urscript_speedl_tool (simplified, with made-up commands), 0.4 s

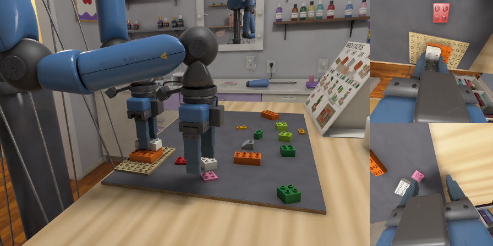R 22 246 540, 0 100 0, -40 0 -92, 71. L -110 263 710, 0 100 0, -37 0 -93, 30. Base. Camera 321, -1 29 96, 100 5 0

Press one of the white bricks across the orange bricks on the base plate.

right: speedl(in_tool([0.000, 0.000, 0.000, 0.00, 0.00, 0.00]), a=5)
right: rq_move(61)
left: speedl(in_tool([-0.001, -0.001, 0.012, 0.00, 0.00, 0.00]), a=5)
left: rq_move(255)
set_base([0.000, 0.000, 0.000])
